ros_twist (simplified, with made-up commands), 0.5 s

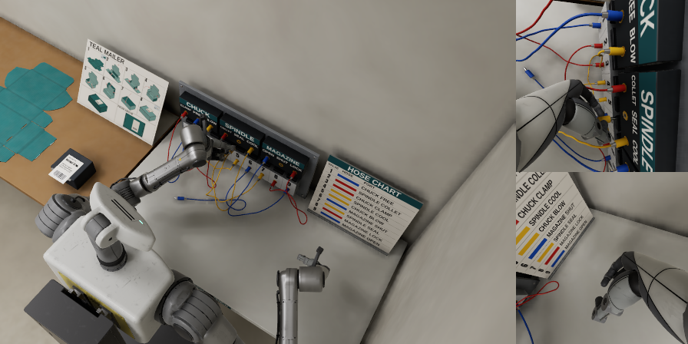R 515 -386 140, 40 66 -63, 33 -75 -58, 11, tips 16 31 122, 18 71 124, 6 47 80, -11 44 72. L 712 65 202, 61 -69 -38, 1 -47 88, 1, tips 18 -39 122, 19 -63 124, 7 -48 68, -11 -47 60. Base. Camera -201 -482 1715, 49 23 -84, 53 -84 8

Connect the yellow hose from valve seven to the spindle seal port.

right_twist: {linear: {x: 0.000, y: 0.000, z: 0.000}, angular: {x: 0.00, y: 0.00, z: 0.00}}
right_gripper: {position: 0.012}
right_thumb: {thumb_x: 0.000, thumb_y: 0.000, thumb_z: 0.000}
right_index: {index_x: 0.000, index_y: 0.000, index_z: 0.000}
right_middle: {middle_x: 0.000, middle_y: 0.000, middle_z: 0.000}
right_ring: {ring_x: 0.000, ring_y: 0.000, ring_z: 0.000}
left_twist: {linear: {x: 0.033, y: -0.001, z: 0.002}, angular: {x: -0.01, y: 0.06, z: 0.11}}
left_gripper: {position: 0.000}
left_thumb: {thumb_x: 0.000, thumb_y: -0.012, thumb_z: -0.004}
left_index: {index_x: 0.002, index_y: 0.013, index_z: -0.006}
left_middle: {middle_x: 0.000, middle_y: 0.000, middle_z: -0.001}
left_ring: {ring_x: 0.000, ring_y: 0.002, ring_z: 0.000}
cmd_vel: {linear: {x: 0.000, y: 0.000}, angular: {z: 0.000}}
